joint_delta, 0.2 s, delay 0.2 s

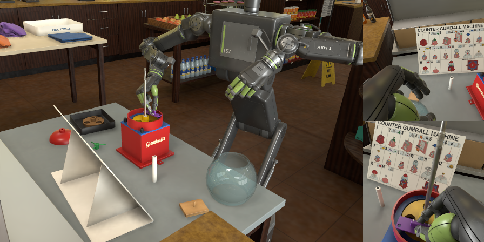R joints 7 63 -31 136 24 -58 86, 401 -194 191, 16 47 -87, 96 -26 4, 0, tips 15 39 124, 16 55 126, 6 45 63, -10 43 56, -22 42 51. L joints 99 75 -95 142 66 -53 87, 378 146 343, -1 -51 -86, -100 1 0, 31, tips 15 -24 124, 23 -69 125, 6 -70 125, -10 -40 66, -21 -39 59. Torso joints 426. Base. Camera 1319 616 722, -73 -53 -43, -60 80 5

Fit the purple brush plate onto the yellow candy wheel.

R489491497492478505504500t501509497i501491497m500500500r500500500l501499500 L500499500499500500500500t500500500i500500500r500500500l500500500 B500500500
